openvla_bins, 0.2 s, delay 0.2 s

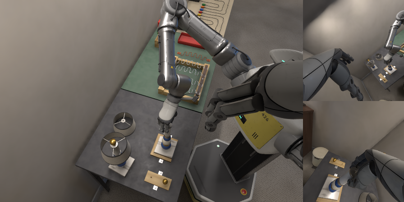R 81 123 979, 2 59 81, -56 68 -48, 29, tips 15 27 134, 26 73 136, 7 73 136, -11 43 71. L 152 37 277, 1 58 81, 89 37 -27, 104, tips 9 10 133, 25 -112 135, 6 -113 135, -11 -113 131. Base. Camera 1915, -1 -58 -82

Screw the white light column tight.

128 128 129 129 153 162 29 129 136 126 127 125 127 127 124 126 128 128 126 128 128 128 128 128 128 255 128 128 128 128 128 128 128 128 128 128 128 128 128 128 128
